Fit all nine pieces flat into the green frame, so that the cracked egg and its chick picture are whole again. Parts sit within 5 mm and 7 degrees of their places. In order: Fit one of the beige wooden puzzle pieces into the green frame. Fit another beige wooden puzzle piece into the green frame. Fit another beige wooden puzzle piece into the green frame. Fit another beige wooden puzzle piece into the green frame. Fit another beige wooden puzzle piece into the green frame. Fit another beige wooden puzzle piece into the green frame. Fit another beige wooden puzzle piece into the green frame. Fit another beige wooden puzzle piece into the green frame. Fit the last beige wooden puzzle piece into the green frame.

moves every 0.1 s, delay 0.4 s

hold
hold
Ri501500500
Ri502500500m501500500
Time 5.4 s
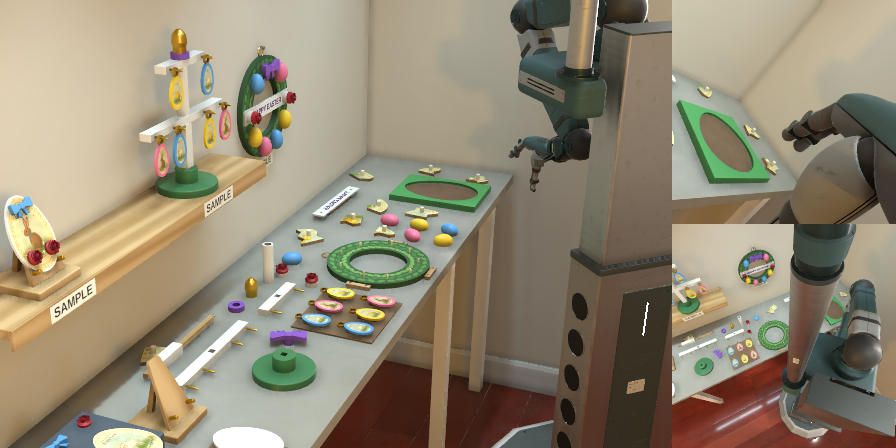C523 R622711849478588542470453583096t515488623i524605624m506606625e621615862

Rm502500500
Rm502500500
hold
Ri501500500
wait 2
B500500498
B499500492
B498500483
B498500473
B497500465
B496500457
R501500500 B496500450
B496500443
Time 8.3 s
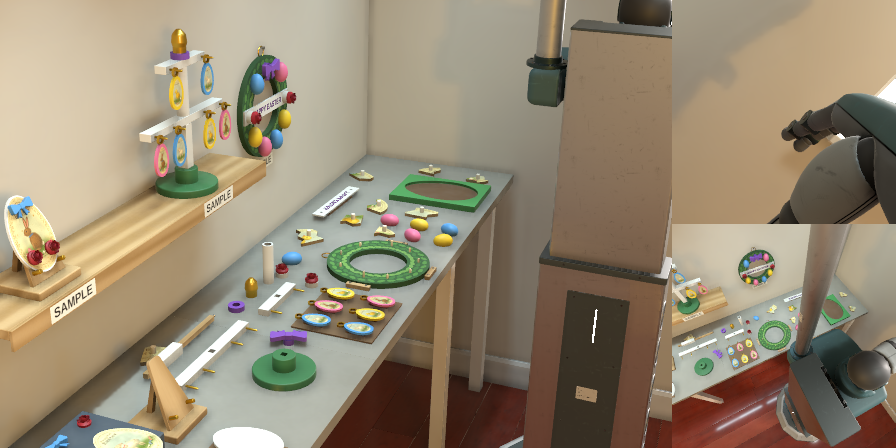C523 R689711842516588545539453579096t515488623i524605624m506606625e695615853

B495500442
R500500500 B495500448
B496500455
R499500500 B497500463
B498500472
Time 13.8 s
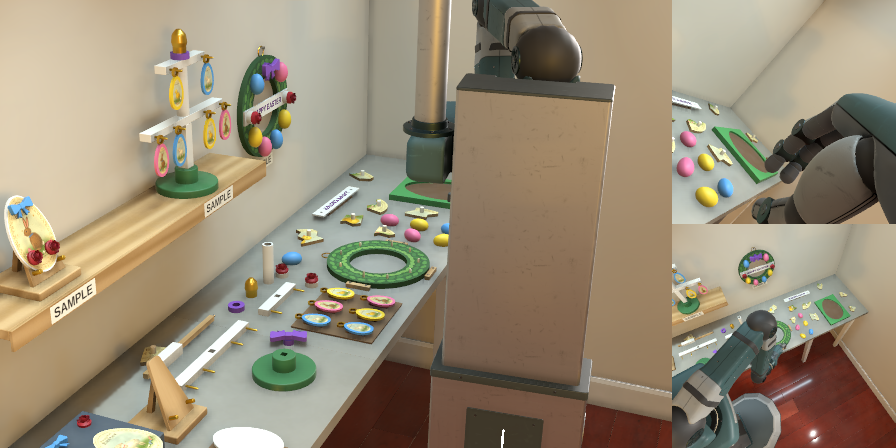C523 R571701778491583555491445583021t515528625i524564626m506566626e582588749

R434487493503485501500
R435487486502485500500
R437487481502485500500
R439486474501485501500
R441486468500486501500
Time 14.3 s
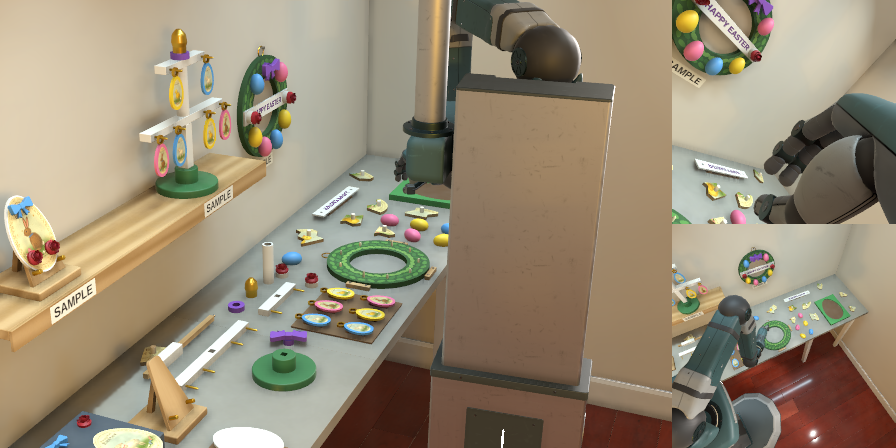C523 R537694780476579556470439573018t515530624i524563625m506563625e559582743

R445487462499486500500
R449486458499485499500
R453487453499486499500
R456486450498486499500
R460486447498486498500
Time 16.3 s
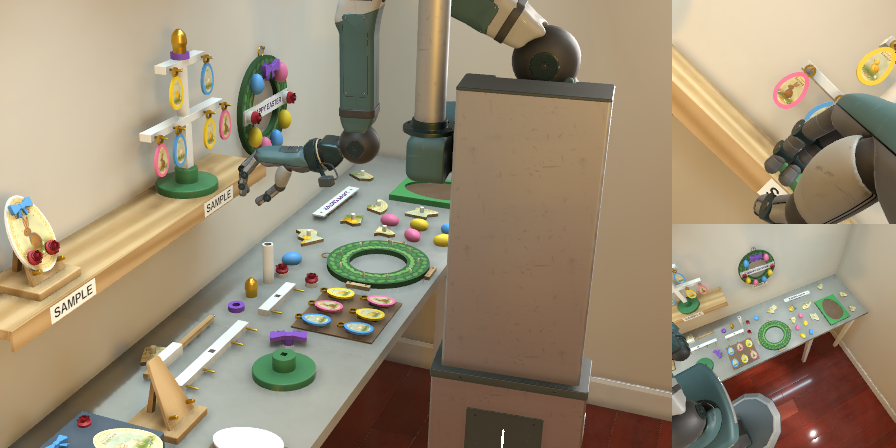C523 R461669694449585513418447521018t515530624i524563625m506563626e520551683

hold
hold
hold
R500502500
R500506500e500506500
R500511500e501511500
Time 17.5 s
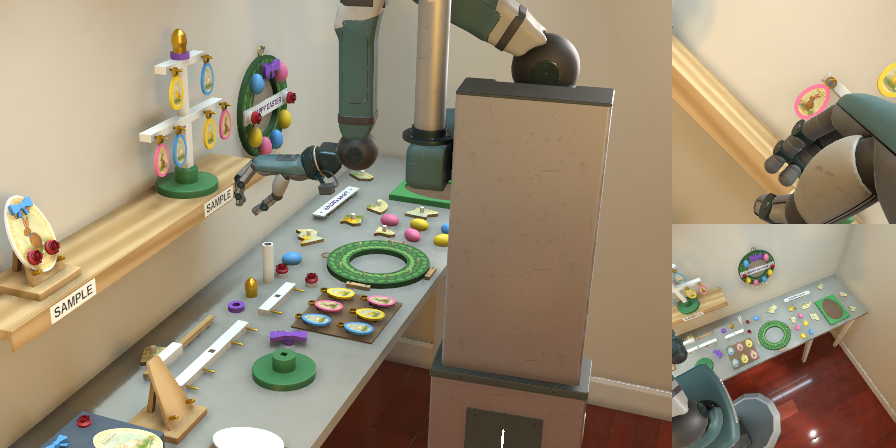C523 R460671688449585511417448517018t515530624i524563625m506563626e520554679

R501522500e500522500
R501521500e500521500
R500520500e501520500
R500521500e501521500
R500522500e501522500
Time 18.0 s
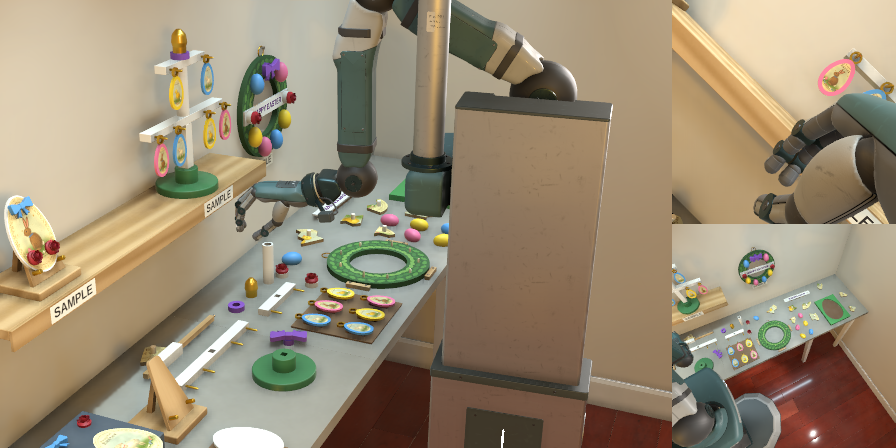C523 R460686688449585511417448517018t515530624i524563625m506563626e519568679

R500522500e500522500
R500522500e499522500
R501521500e499521500
R501520500e500520500
R500519500e501519500
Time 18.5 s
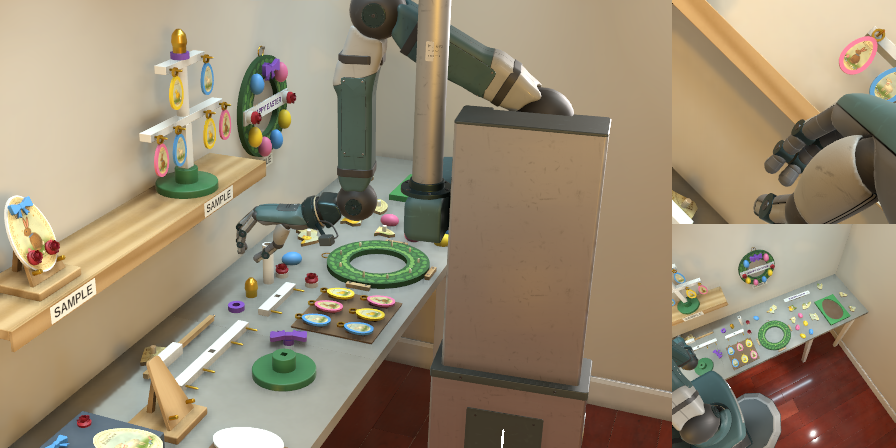C523 R460696688449585511417448517018t515530624i524563625m506563626e519579679

R500520500e501520500
R500522500e500522500
R500522500e500522500
R500522500e500522500
R501521500e500521500
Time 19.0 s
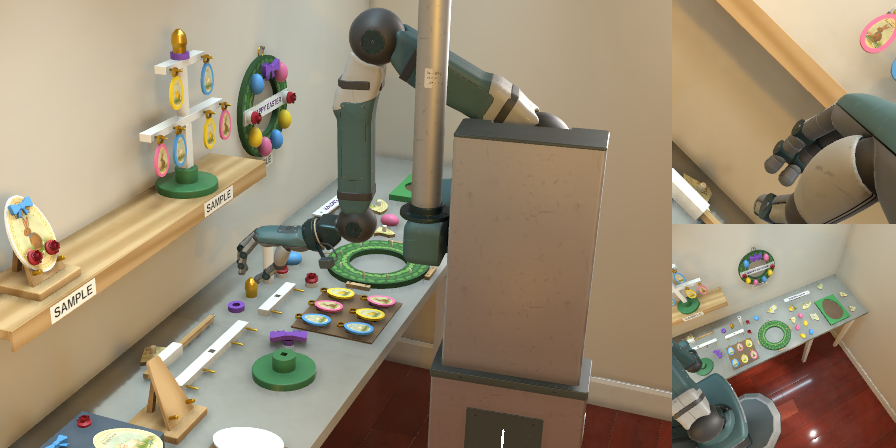C523 R460709688449585511417448517018t515530624i524563625m506563626e519590679

R501520500e500520500
R500519500e500519500
R500519500e500519500
R500519500e501519500
R500516500e503516499
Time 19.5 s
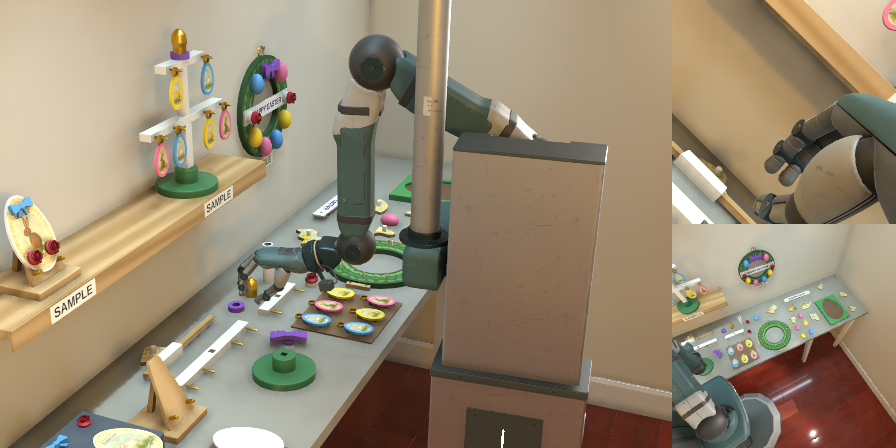C523 R460720688449585511417448517018t515530624i524563625m506563626e519602679

R500511500e504511499
R500506500
hold
hold
hold
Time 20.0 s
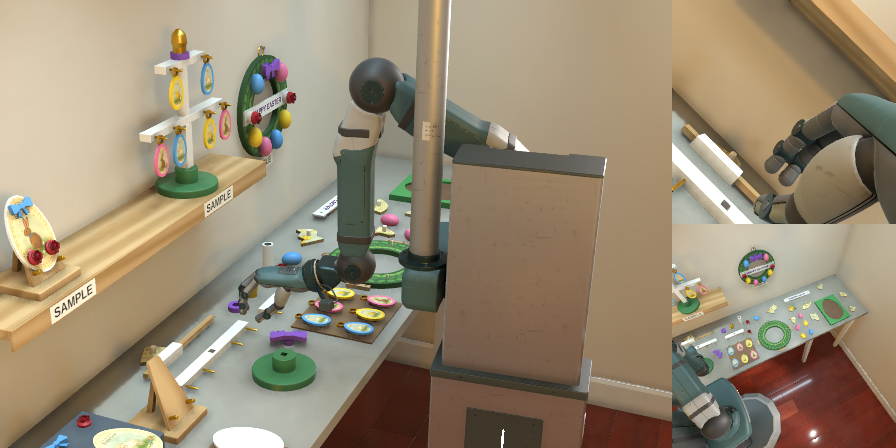C523 R460730688449585511417448517018t515530624i524563625m506563626e519612679

hold
R493501500500500499500
R485503502499500498500
R475505503499500497500
R465507505499500496500
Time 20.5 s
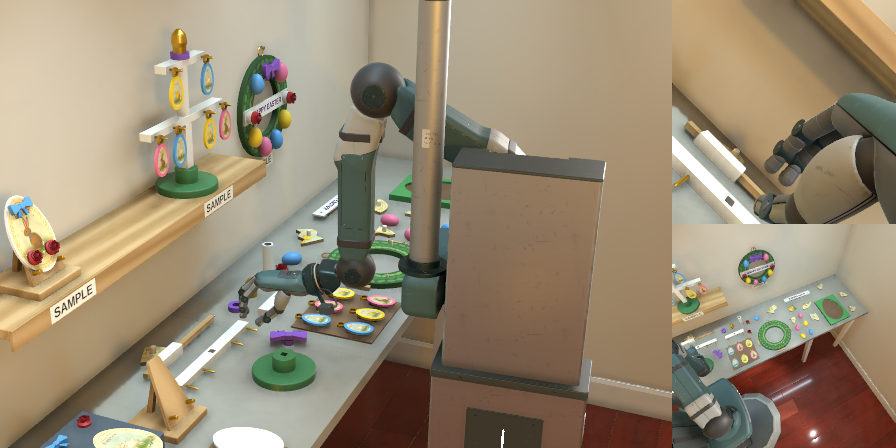C523 R460731688449585511417448517018t515530624i524563625m506563626e520614679

R455508506499499495500
R448509507499499495500
R447510508499499495500
R448509508499500495500
R453508507499500495500
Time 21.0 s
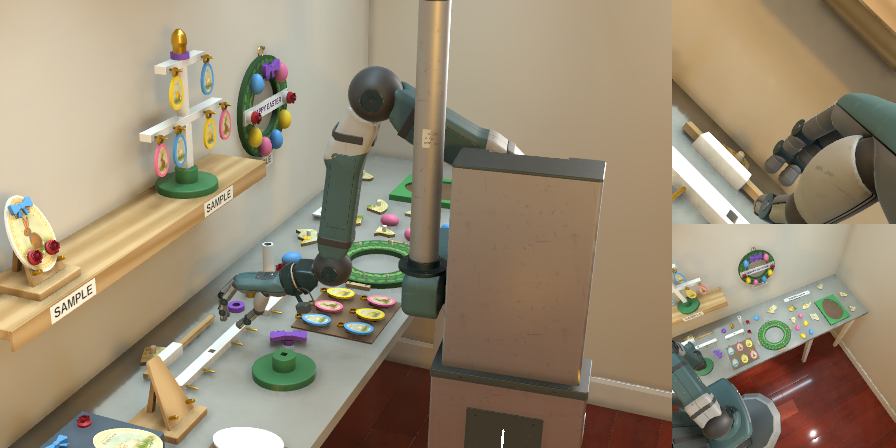C523 R448734690453588509414452518018t515530624i524563625m506563626e518615679

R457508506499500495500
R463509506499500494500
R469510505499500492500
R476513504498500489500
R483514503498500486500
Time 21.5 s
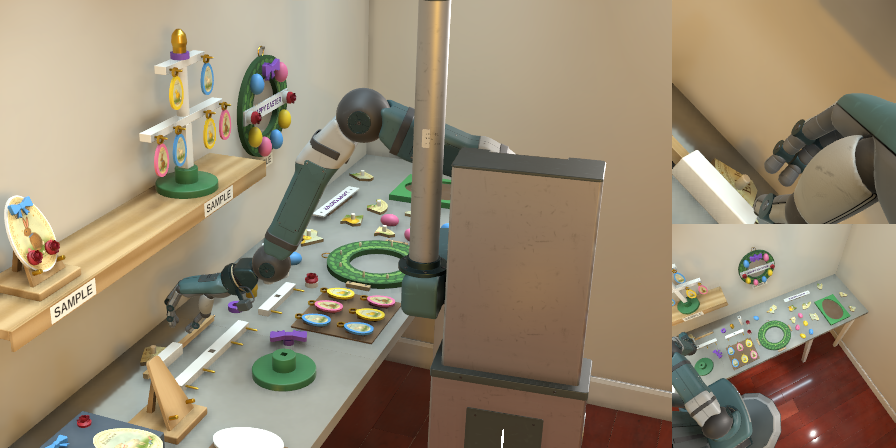C523 R421739694462592507409462518018t515530624i524563625m506563626e513625679

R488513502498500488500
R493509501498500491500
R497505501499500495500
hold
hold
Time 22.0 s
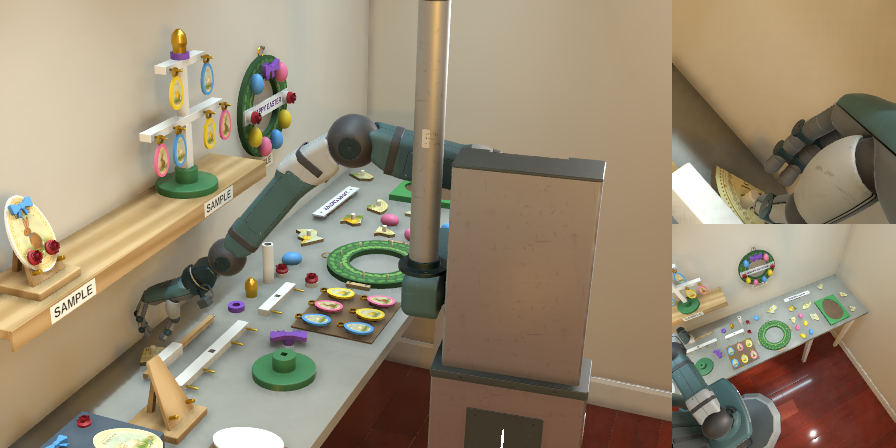C523 R409746696479598504404478519018t515530624i524563625m506563626e509637680

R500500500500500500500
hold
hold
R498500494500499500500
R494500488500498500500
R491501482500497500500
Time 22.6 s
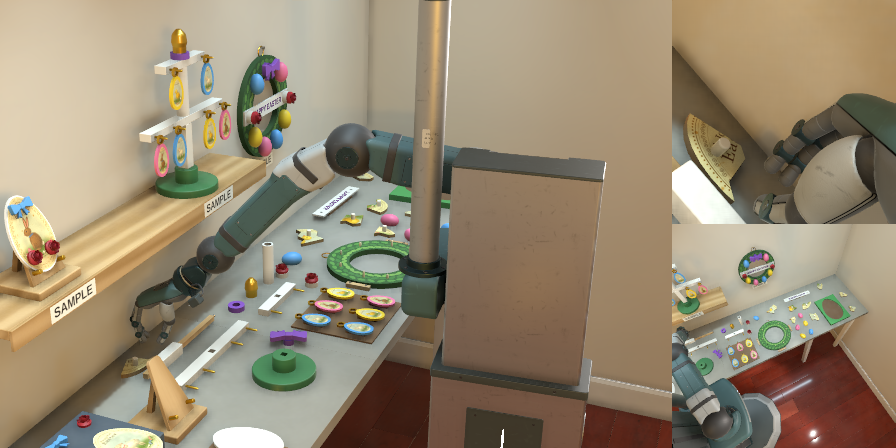C523 R407748696487599502403487519018t515530624i524563625m506563626e508642680

R489501479500497499500
R489502479500497499500
R490503482500497499500
R494508488500498497500
R497511495499499495500
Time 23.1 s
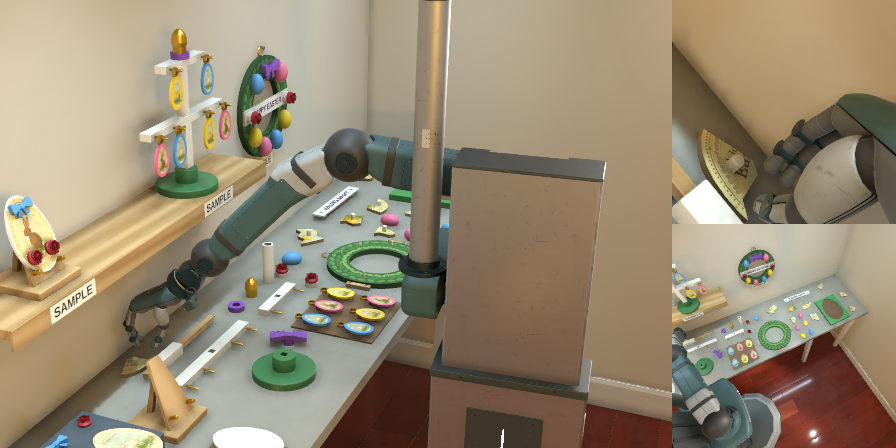C523 R404749690488599502402488516018t515530624i524563625m506563626e507644678

R499511499499500495500
R499508500499500496500
hold
hold
hold
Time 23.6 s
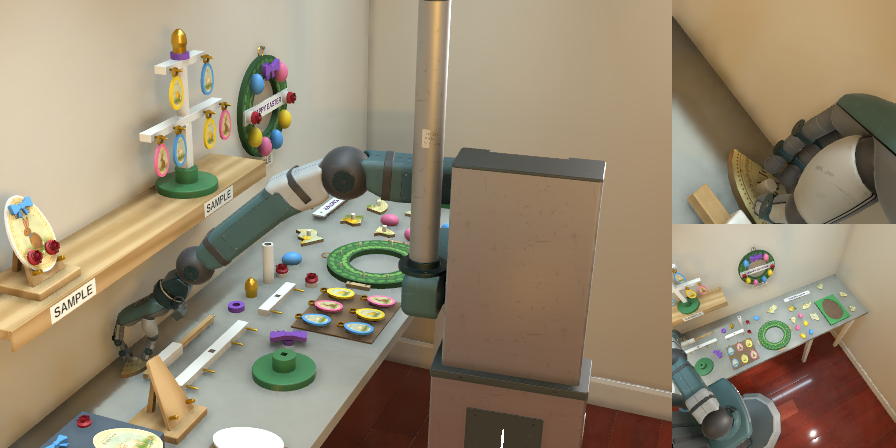C523 R401752684494600501401493512018t515530624i524563625m506563626e506651675

Rt500505500i500495500m500495500
hold
Rt500505500i500495500m500494500
Rt500505500i500494500m500494500
Rt500504500i500495500m500494500
Rt500501500i500494500m500494500
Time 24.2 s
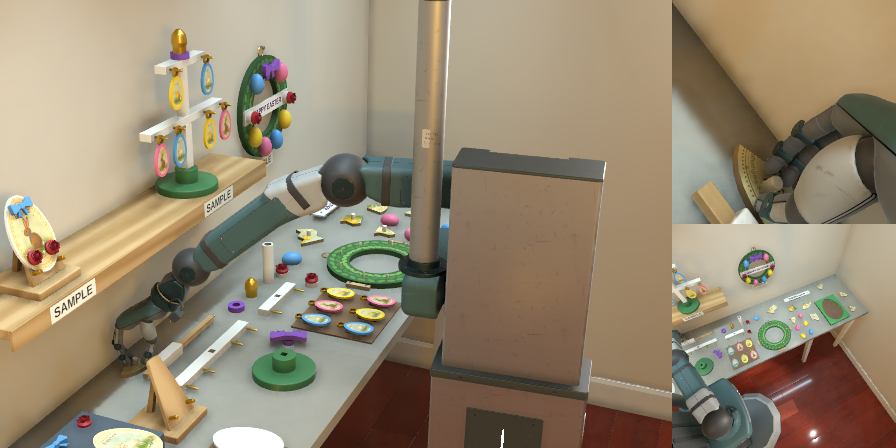C523 R401754684496600500401496512014t515532624i524561626m506561626e505655675

Rt500503499i499498499m500498499
Rt500507498m500499498
R501498500500500502500
R501493500501500505500
R502487499501500508500t500505499i499497499m500497499
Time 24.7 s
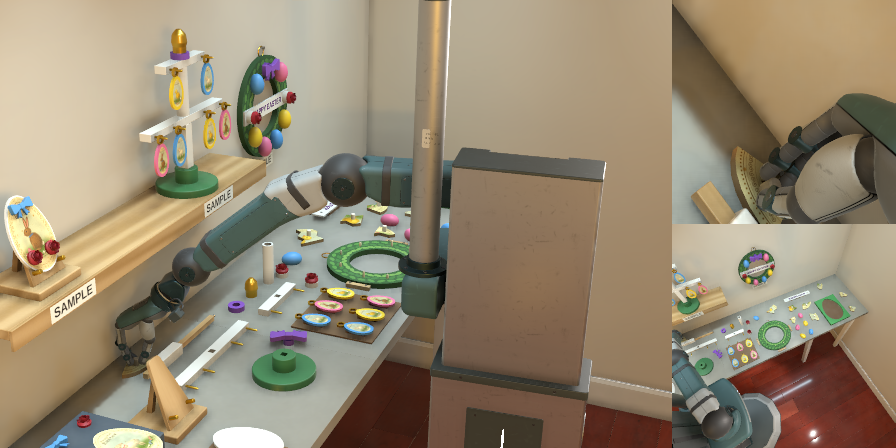C523 R401754684496600500401496512004t515535625i524555626m506554627e505654675

R504482499501500512500
R507480499502500514500
R512479499502500515500
R515481499502500514500
R517484498501500511500
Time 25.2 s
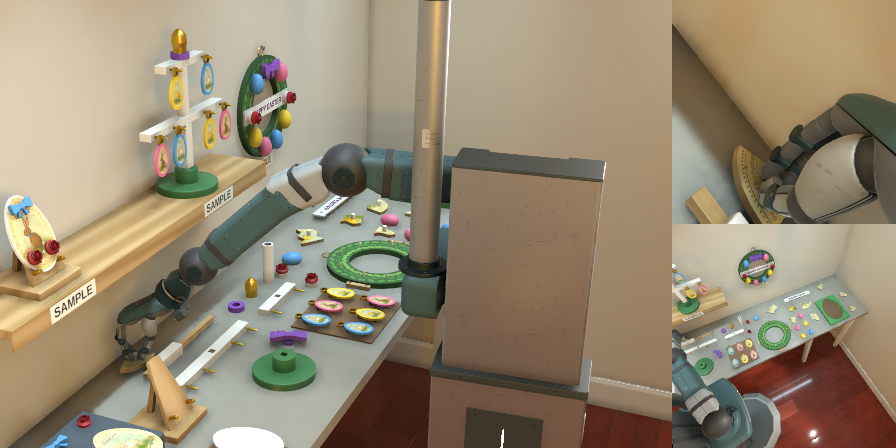C523 R401750684487599501402487512004t515537625i524557626m506556626e506650675

R516488498501500508500
R513491498501500506500
R509494499500500504500
hold
hold
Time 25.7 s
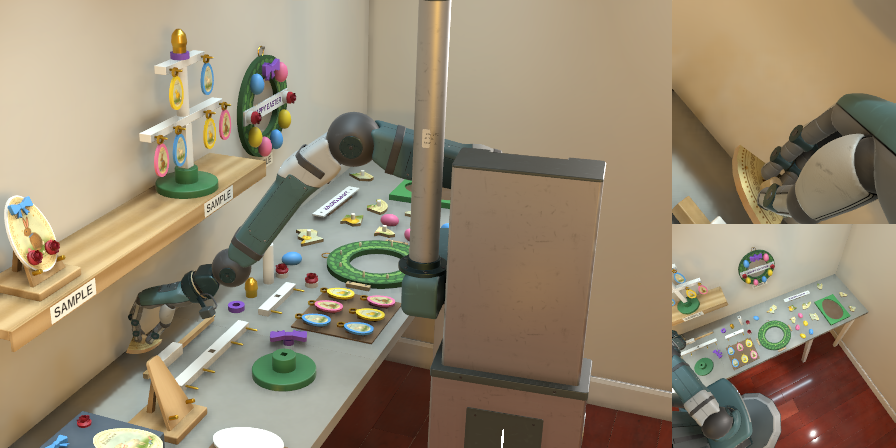C523 R407740684464593504407464512004t515537625i524556626m506555626e509635675

hold
hold
R508498502500500501500
R517497504500501502500
R527495505501501503500
R534493507501502504500
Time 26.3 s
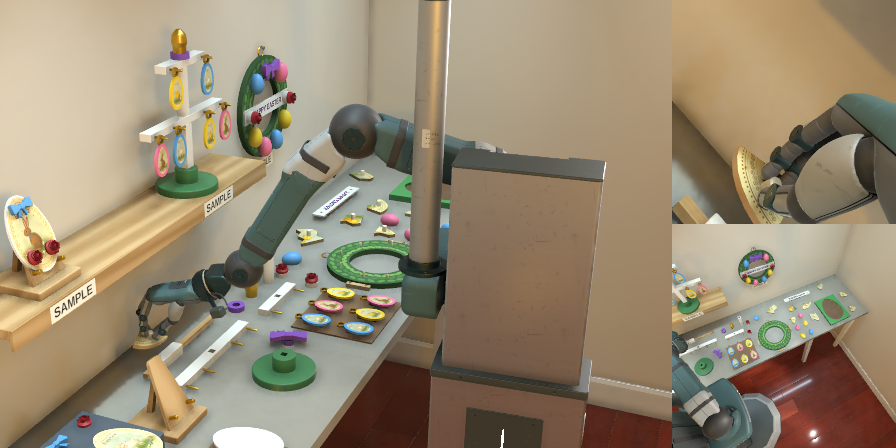C523 R410738683460591505409459512004t515537625i524556626m506555626e510631674

R543492511501503505500
R550492516501504506500
R552493525501506505500
R551494533501508504500
R546496541500510503500
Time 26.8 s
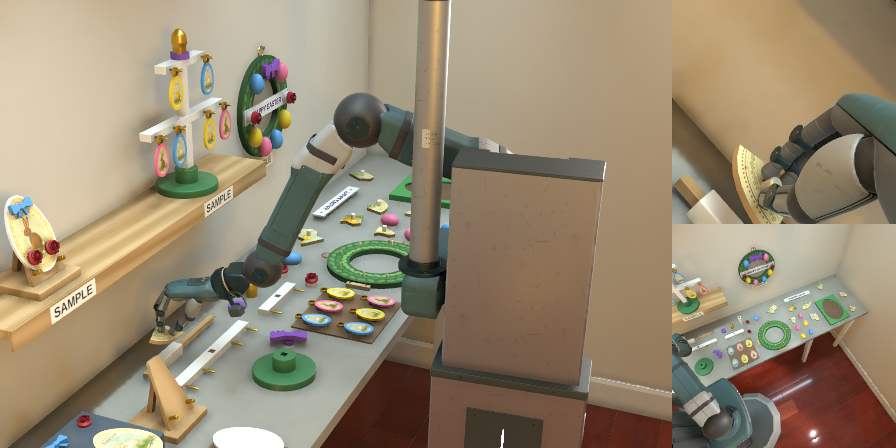C523 R420736685456589506411455513004t515537625i524556626m506555626e513625676

R543498546500511502500
R540498550501512501500
R538499551501512500500
R537500550500512500500
R536499549500512500500
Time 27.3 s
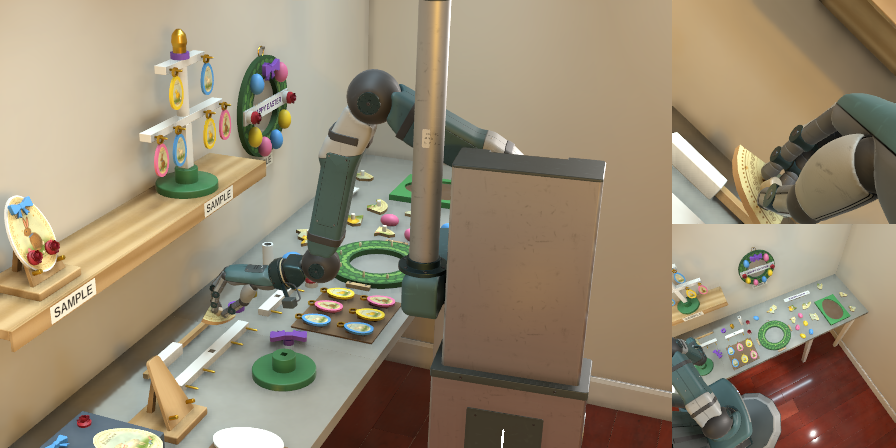C523 R443732697450585512417448521004t515537625i524556626m506555626e518617684

R533499546501512500500
R530499542501511500500
R526499536501509501500
R523499532501508501500
R520499527500507500500
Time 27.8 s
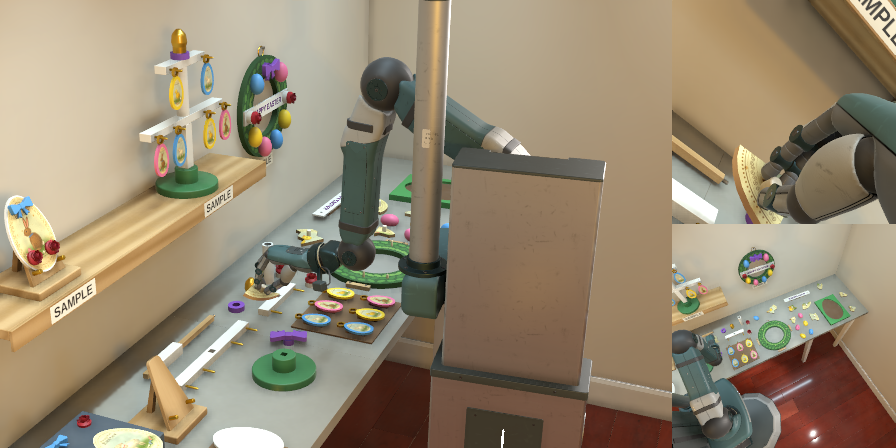C523 R465732724452585524425447539004t515537625i524556626m506555626e525615698

R517499523500506500500
R514499517500505500500
R510500513
R506500507501502500500
hold
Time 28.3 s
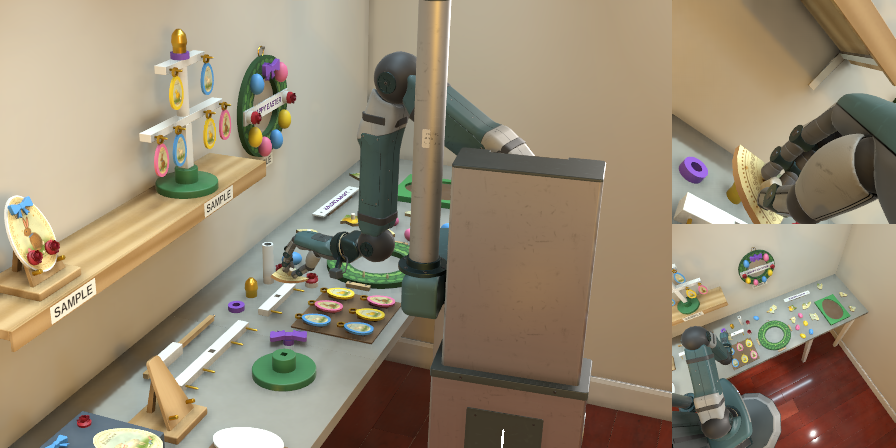C523 R478731742456584532433445550004t515537625i524556626m506555626e531615708

R501500501
hold
hold
hold
B502500499
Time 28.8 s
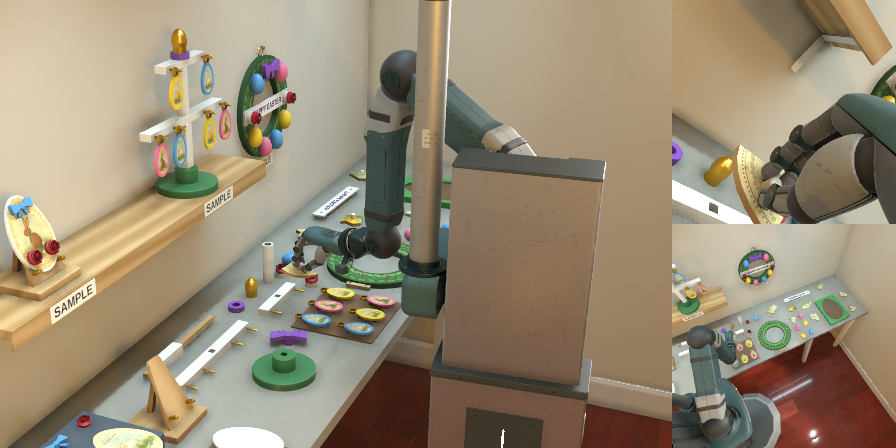C523 R483731748458584535436445553004t515537625i524556626m506555626e534615711

B507500497
B515500493
B523500489
B531500486
B539499482
B546499479
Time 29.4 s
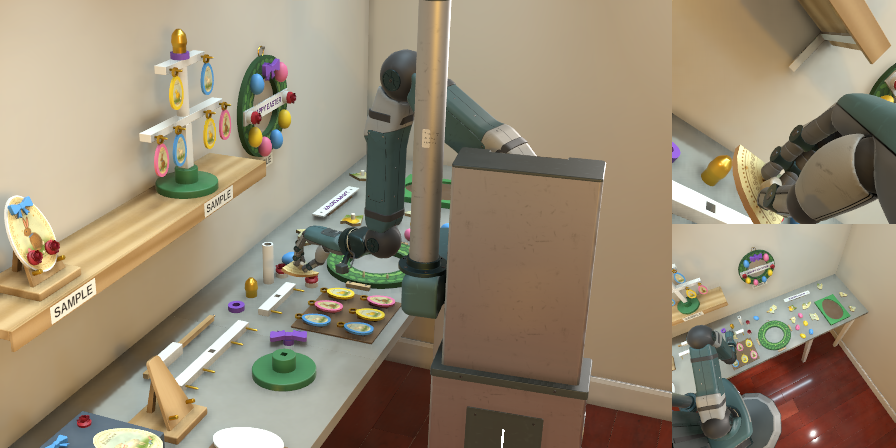C523 R483731749458583535436445553004t515537625i524556626m506555626e534615712

B551499477
B557499476
B562498472
R501500501 B566498470
B569498470
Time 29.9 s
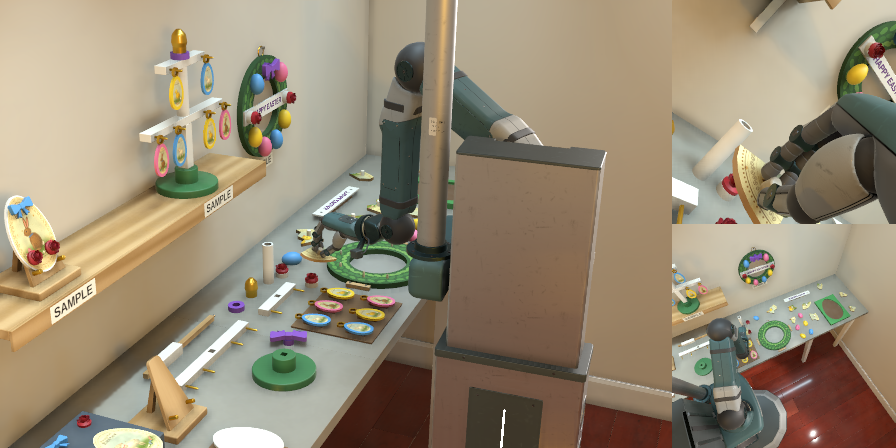C523 R495731772460584538439445557004t515537625i524556626m506555626e543615732

B571498470
B573498468
B574498467
B573498467
B572498467
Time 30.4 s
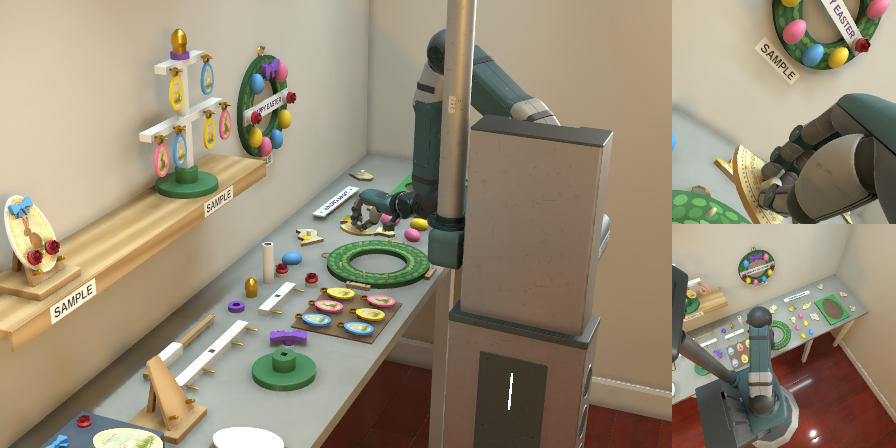C523 R519731812464584541445445563004t515537625i524556626m506555626e563615767

B569498469
B567498471
B563498472
B558498475
B552498477
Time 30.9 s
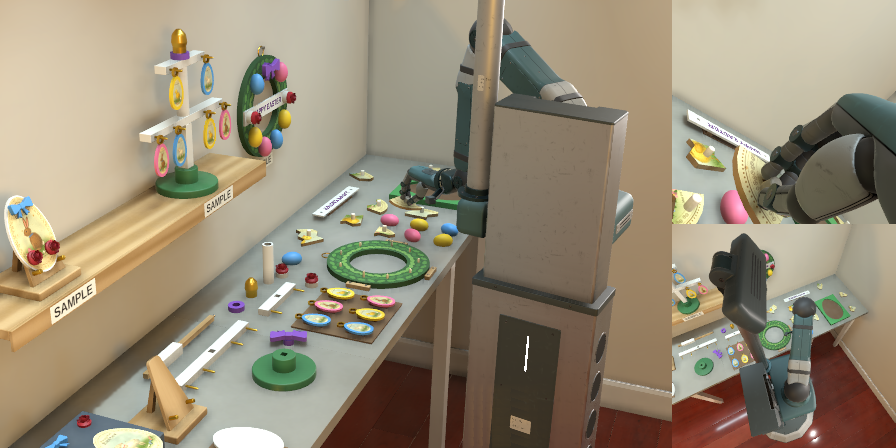C523 R552731855469584545453445569004t515537625i524556626m506555626e590615805

B546499481
B539499484
B532499487
B525499489
R499499499 B517499494
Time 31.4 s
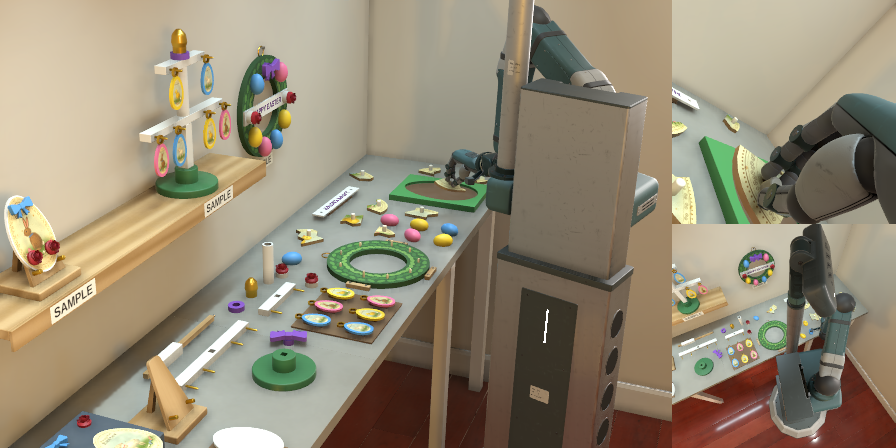C523 R584731888474584548460445574004t515537625i524556626m506555626e617615834

B509500497
B503500501
B502500508
B505500517
B509500528
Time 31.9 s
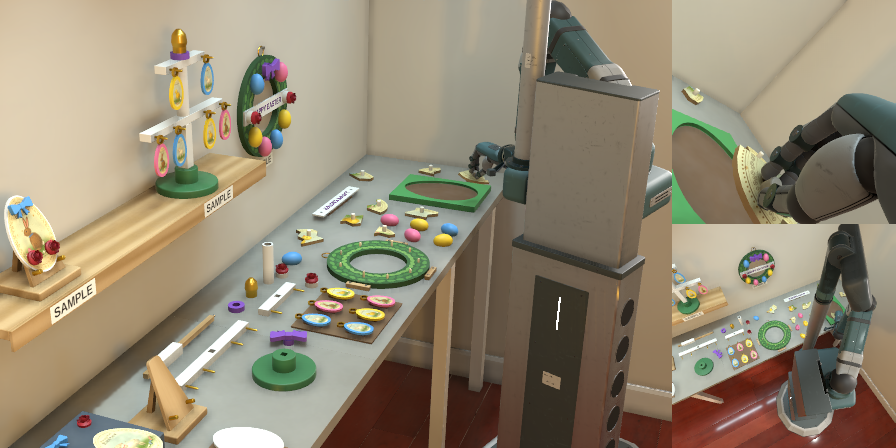C523 R600731902476584549464445575004t515537625i524556626m506555626e631615847

B512500537
B515500547
R499500499 B517500555
B519501563
R499500499500500500500 B521501570
